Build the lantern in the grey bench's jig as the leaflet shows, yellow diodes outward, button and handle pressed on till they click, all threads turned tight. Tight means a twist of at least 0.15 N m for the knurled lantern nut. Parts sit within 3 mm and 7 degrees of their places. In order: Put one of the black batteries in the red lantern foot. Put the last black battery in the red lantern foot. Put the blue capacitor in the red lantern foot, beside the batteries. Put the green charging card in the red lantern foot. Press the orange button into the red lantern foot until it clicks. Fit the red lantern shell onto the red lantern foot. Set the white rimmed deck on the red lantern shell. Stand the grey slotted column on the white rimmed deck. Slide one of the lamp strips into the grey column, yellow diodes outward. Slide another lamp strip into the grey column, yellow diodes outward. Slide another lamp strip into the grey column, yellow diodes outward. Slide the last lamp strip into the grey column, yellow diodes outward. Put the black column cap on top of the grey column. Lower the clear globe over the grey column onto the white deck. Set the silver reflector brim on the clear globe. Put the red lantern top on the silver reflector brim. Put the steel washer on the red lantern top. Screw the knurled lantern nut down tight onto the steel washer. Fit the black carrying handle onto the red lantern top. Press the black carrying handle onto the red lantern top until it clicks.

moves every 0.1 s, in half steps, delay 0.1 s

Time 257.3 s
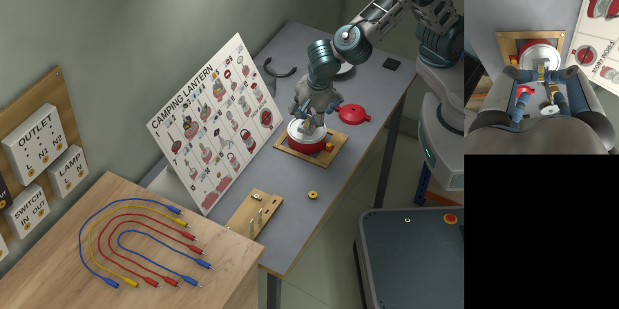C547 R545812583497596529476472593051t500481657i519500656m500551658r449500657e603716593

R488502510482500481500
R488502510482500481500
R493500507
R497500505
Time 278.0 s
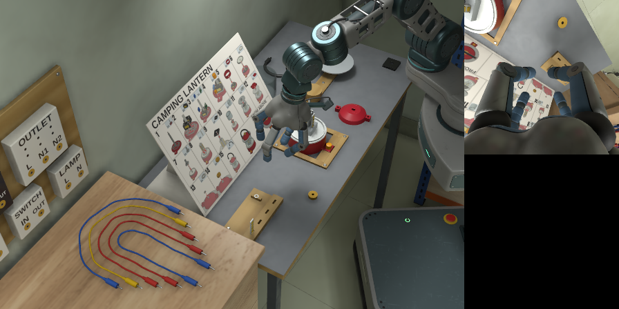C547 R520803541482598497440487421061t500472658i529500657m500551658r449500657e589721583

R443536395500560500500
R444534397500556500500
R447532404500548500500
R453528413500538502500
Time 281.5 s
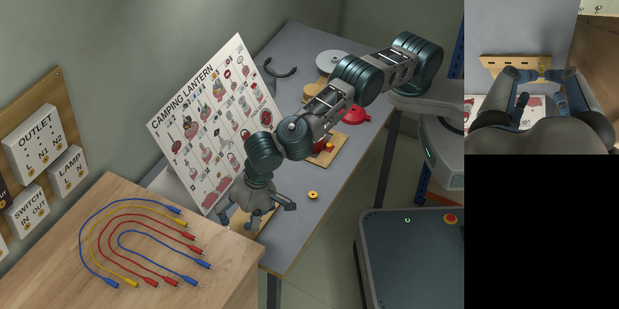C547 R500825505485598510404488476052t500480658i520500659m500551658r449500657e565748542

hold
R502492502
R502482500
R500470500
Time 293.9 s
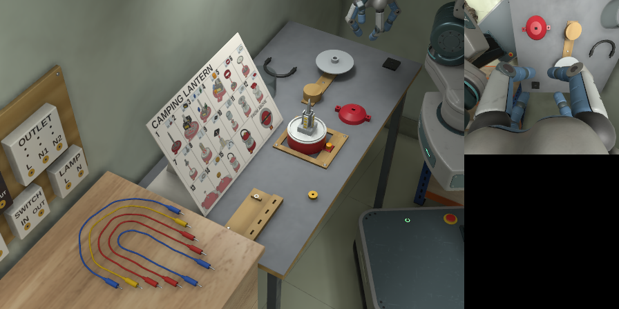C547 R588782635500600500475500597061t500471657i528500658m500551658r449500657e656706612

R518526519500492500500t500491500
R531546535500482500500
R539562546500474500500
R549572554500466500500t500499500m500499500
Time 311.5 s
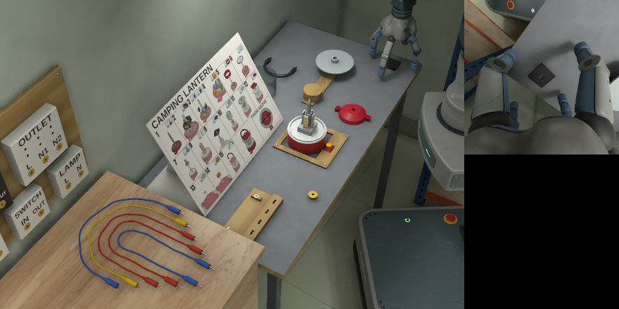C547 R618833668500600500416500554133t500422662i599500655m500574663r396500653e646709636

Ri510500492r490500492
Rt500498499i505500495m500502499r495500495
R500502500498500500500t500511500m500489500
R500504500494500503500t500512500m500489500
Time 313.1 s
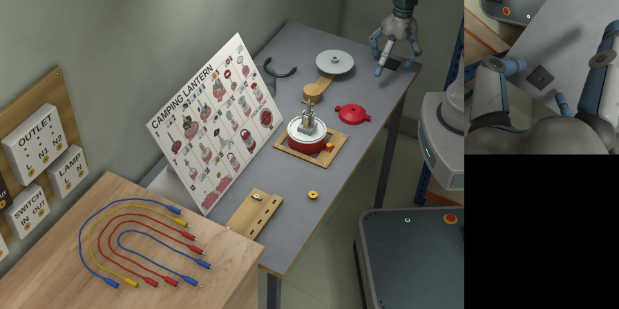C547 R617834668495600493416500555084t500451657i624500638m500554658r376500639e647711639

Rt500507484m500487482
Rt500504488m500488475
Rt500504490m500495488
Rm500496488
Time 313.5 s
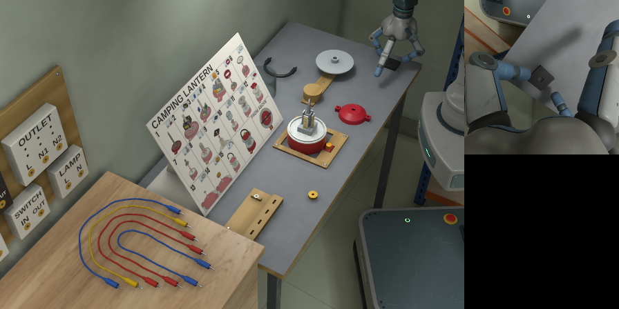C547 R617834668495600493416500555057t500463638i624500638m500538643r376500639e647711639

Rt500502498m500498500
Rt500499500m500499496
Rt500503498i499500501m500496499r501500501
Rt500499500i500500499m500501500r500500499
Rt500502498i499500501m500497498r501500501
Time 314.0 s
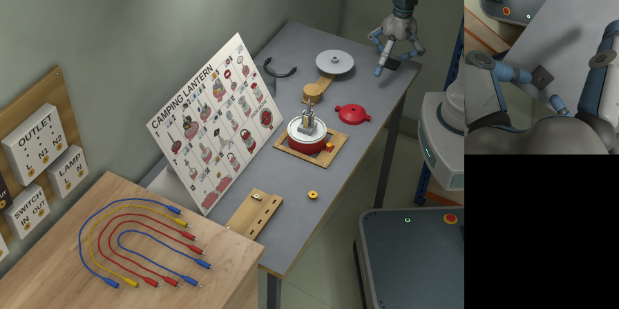C547 R617834668495600493416500555050t500466631i624500638m500534634r376500639e646711639

Rt500503498i495500505m500494496r505500504
Rt500505497i493500506r507500506
Rt500498500i501500499m500502497r498500498
R500504500t500496502i504500496m500505499
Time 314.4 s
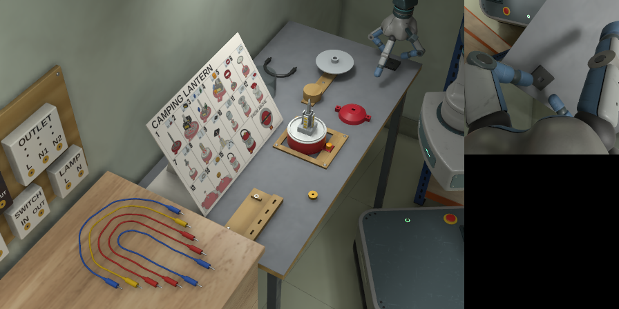C547 R617834668495600493416500555041t500469629i620500642m500529631r380500642e646711639

R500516500t500496502
R498528500
R498530500
R500526500
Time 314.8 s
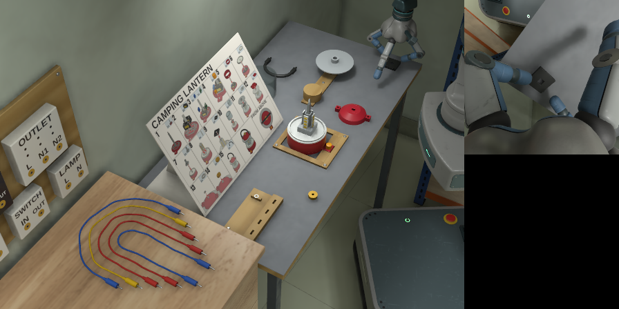C547 R617837668496600493416500555049t500466631i624500638m500534630r376500638e645712641

R502516498
hold
hold
hold
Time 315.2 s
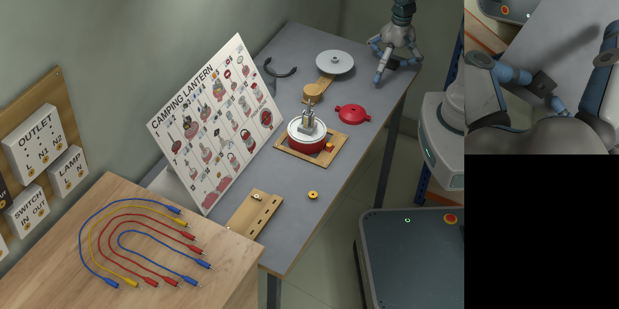C547 R617841668495600493416500555050t500466631i624500638m500534630r376500638e643714644

R500506500
R500512500
R498514502
R498510502
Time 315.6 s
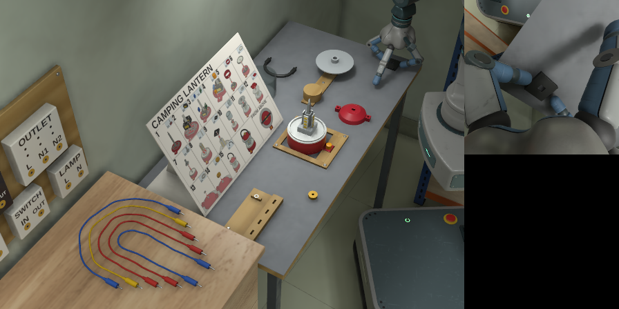C547 R617843668496600493416500555050t500466631i624500638m500534630r376500638e642714644

R500508500
R500506498
hold
R500502500
hold
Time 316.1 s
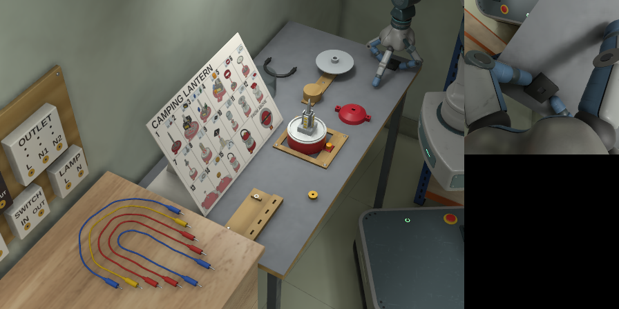C547 R617844668496600493416500555049t500466630i624500638m500534630r376500638e641715646

hold
R500504500t500504497m500495497
R500506500
Rt500504498
Rt500502500
Rt500501499i499500502m500498498r502500502
Rt500502498i495500504m500496497r506500505
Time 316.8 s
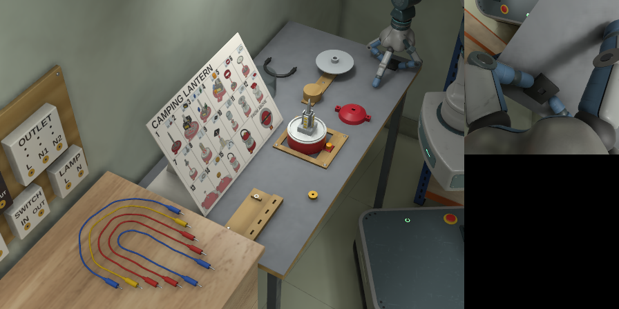C547 R617845668496600493416500555041t500470628i624500638m500530628r376500638e641716646

Ri493500506r507500506
Rt500503498m500496498r507500505
Ri493500505r507500505
Ri493500505r507500505
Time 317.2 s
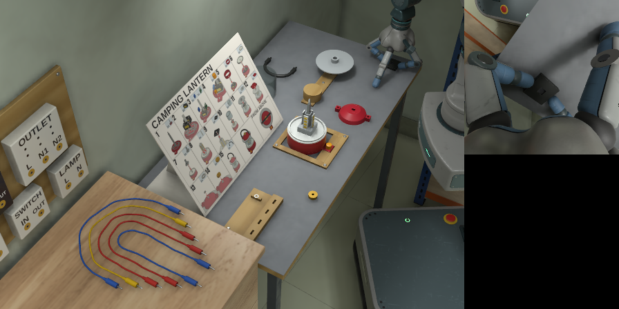C547 R617845668495600493416500554040t500470628i621500641m500529626r383500644e641716646

Ri493500505r507500505
Ri493500505r507500505
Ri493500505r507500505
R500500502r507500504
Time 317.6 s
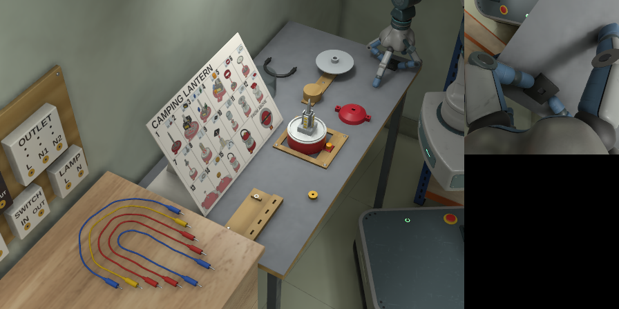C547 R617845668495600492416500554039t500471628i619500642m500529627r391500649e641716646

R500498502i493500505r508500504
R500494502t500503498i493500505r507500504
R500492500i493500505r506500503
R500488500i493500505
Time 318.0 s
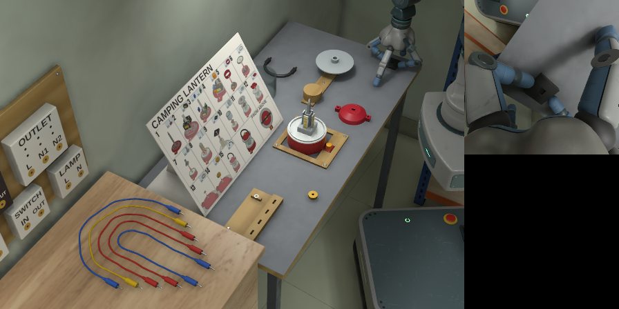C547 R617844668495600493416500555039t500471628i615500645m500529627r399500654e642715646

R500486500t500502498i494500504m500497499
R500484498i495500503r498500499
R500484498i496500503r495500498
R500488500
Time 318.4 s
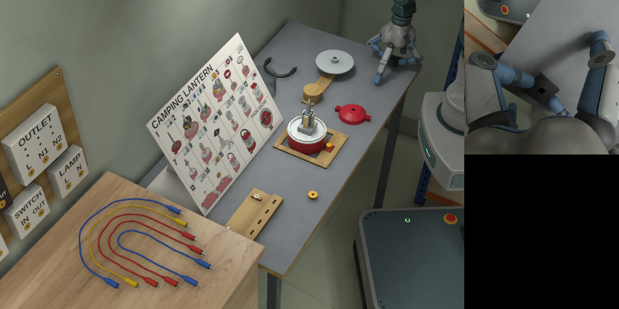C547 R617841668495600493416500555039t500471627i609500649m500529627r401500655e643714644

R500494500i498500502r496500498
R500498500i497500502r497500498
hold
hold
R492492491
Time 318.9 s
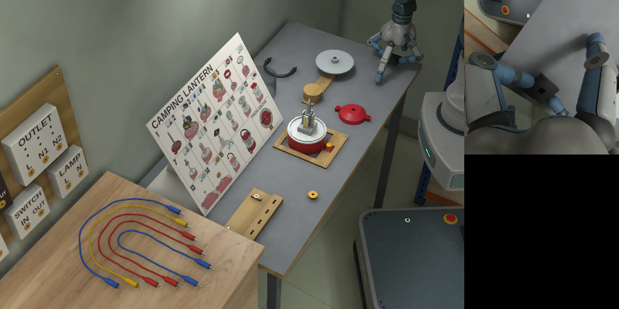C547 R617839668495600493416500555039t500471627i605500652m500529627r395500652e644713643

R482484481
R474478472
R469474467
R458464451500498500500
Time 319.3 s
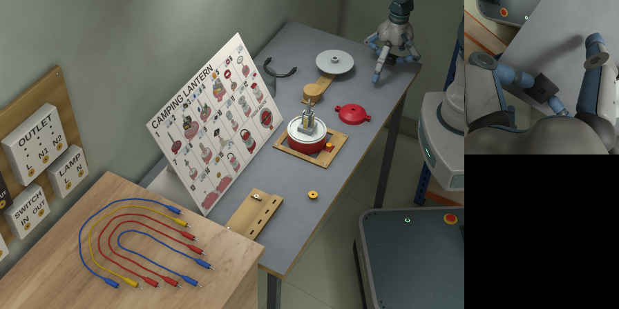C547 R613836664495600493416500555039t500471627i605500652m500529627r395500652e643711639

R445452435e506482448
R435444425e512484445
R430440422498498500500
R428440420
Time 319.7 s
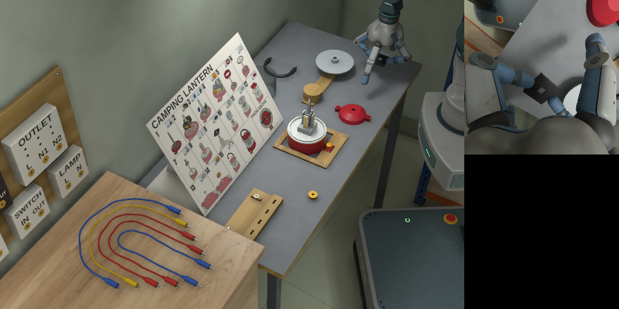C547 R602826650495600494416499554039t500471627i605500652m500529627r395500652e644707629

R428442418
R428444418498498500500
R425446416
R423450415498496500500
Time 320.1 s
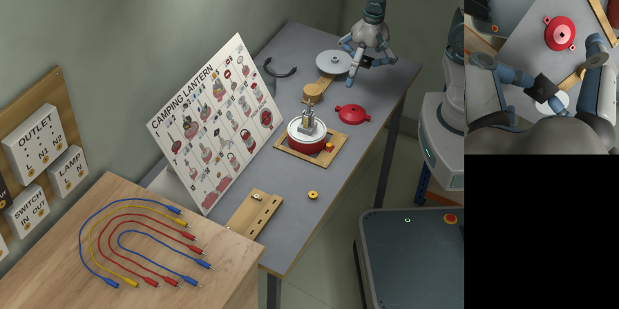C547 R586813633495600493415500553039t500471627i605500652m500529627r395500652e645704621

R424454413
R424456413
R422460413498498500500
R420464411
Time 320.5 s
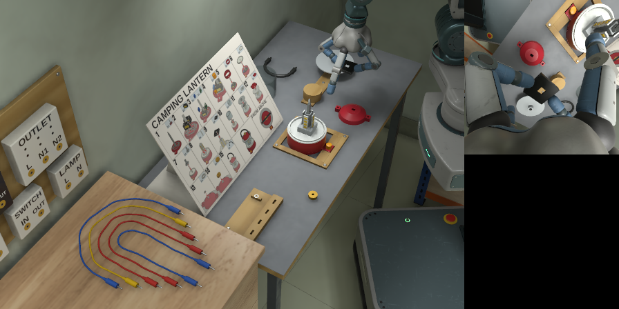C547 R570803615496600493414500552039t500471627i605500652m500529627r395500652e638704618

R420468411
R420470411500498500500
R422476413
R430500420498498502500
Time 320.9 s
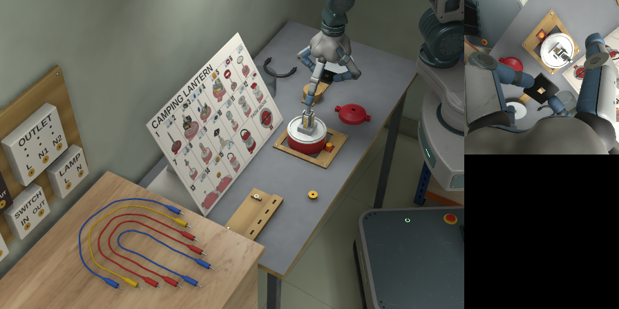C547 R554797596496600493414500551039t500471627i605500652m500529627r395500652e624705614

R443524433498498502500
R466534462
R488532488
R500520502
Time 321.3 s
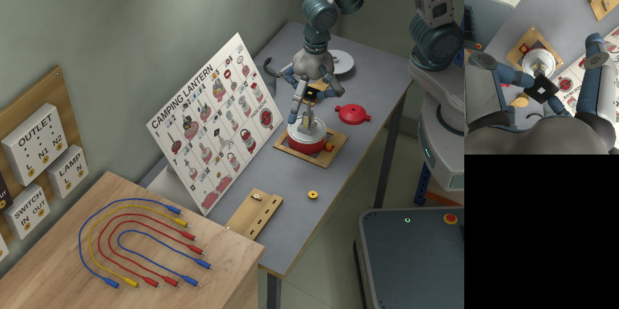C547 R543801585496600493413500550039t500471627i605500652m500529627r395500652e610707608

R502508502
hold
hold
hold
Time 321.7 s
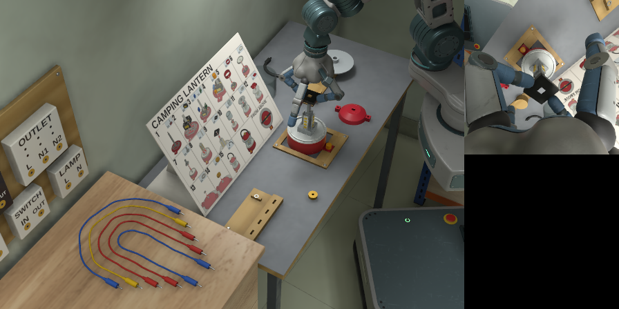C547 R544803585495600493413500550039t500471627i605500652m500529627r395500652e609707608

hold
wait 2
R500502502
R501504504
hold
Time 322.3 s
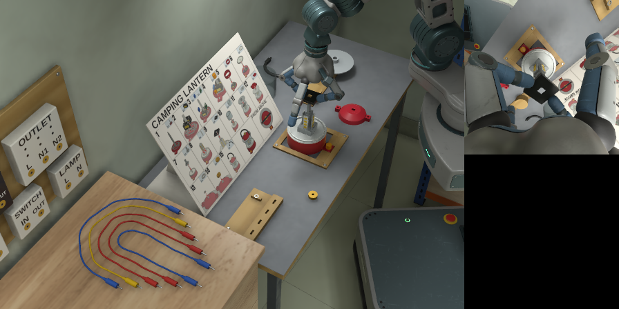C547 R544803585495600492413500550039t500471627i605500652m500529627r395500652e609707608

R500502502
R500504500
R500510500
R500524500
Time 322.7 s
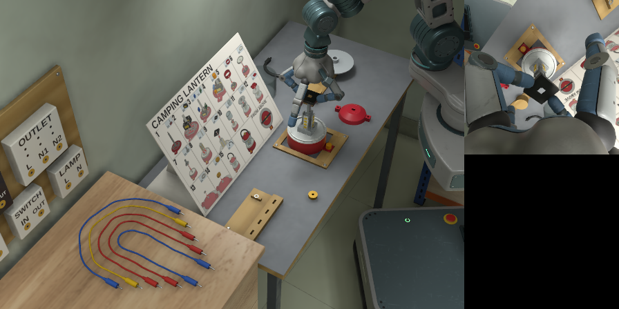C547 R544804585495600492413500550039t500471627i605500652m500529627r395500652e609707608

R500534500
R500528500
R500520500
R500524500
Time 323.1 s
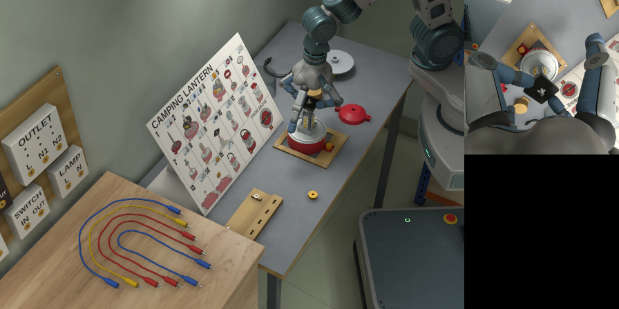C547 R544810585495600492413500550039t500471627i605500652m500529627r395500652e607708607

R500532500
R500528500
R500518500
R502512500
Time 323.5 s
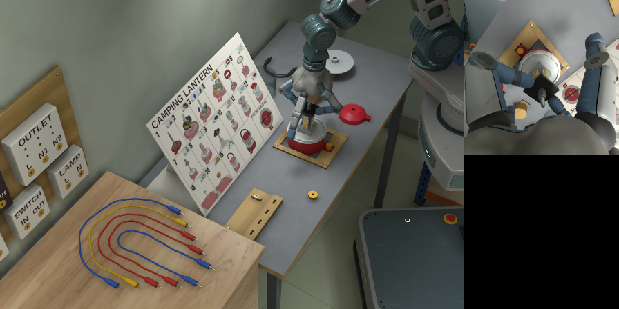C547 R544815585495600493413500550039t500471627i605500652m500529627r395500652e604709607

R500508500
R500506500
R500504500
hold
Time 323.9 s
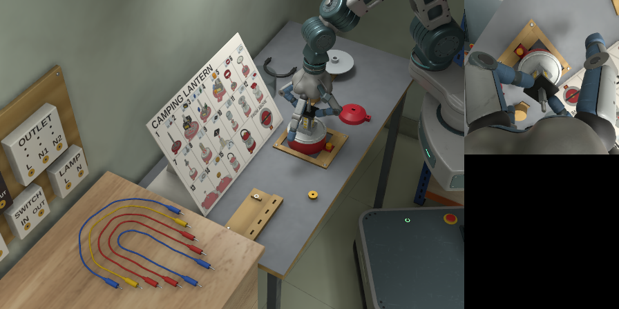C547 R544817585495600492413500550039t500471627i605500652m500529627r395500652e603709606

hold
hold
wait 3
R500502500
R500506500
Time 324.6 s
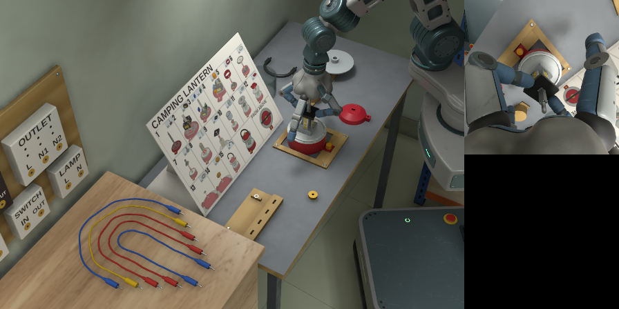C547 R544817585495600492413500550039t500471627i605500652m500529627r395500652e603709606

R500506500e501508504
R500504500
hold
hold
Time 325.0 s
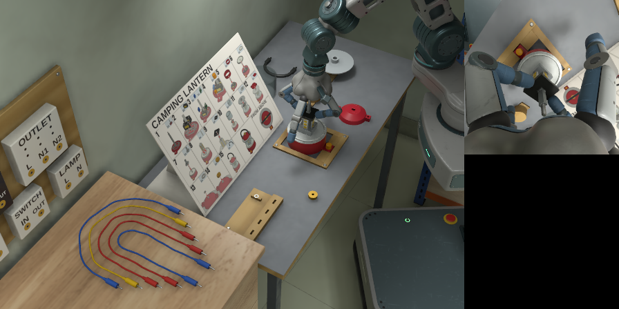C547 R544818585495600493413500550039t500471627i605500652m500529627r395500652e603710607

hold
hold
Rt500503497i497500502r503500502
Ri495500502r505500503
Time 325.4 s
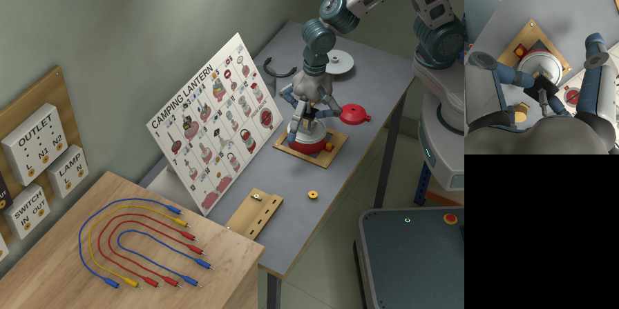C547 R544818585495600492413500550039t500471627i605500652m500529627r395500652e603710607

hold
Ri496500502r505500502
hold
hold
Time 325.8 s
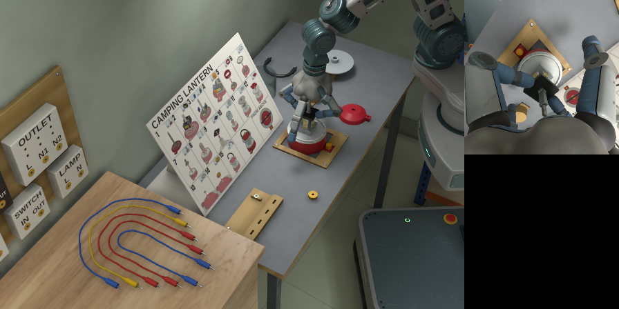C547 R544818585495600492413500550039t500471627i600500654m500529627r400500655e603710607

Rt500501502i498500501m500498503r501500501
Rt500489517i498500501m500511518r502500501
Rt500469529i496500502m500537531r503500502
R500502500t500448527i496500502m500554527r504500502
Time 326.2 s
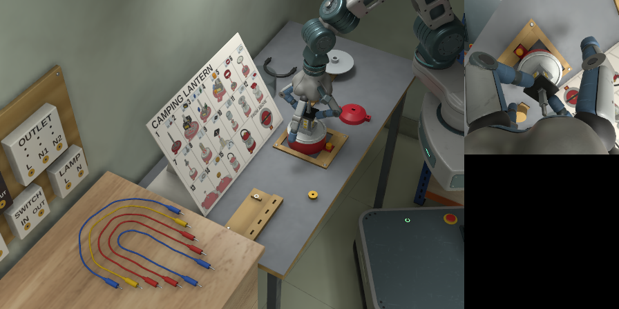C547 R544818585495600492413500550042t500469632i598500656m500530632r402500656e603710607

Rt500449514m500550515
hold
Rt500487499m500513499
Rt500495499i499500500m500509498r501500500
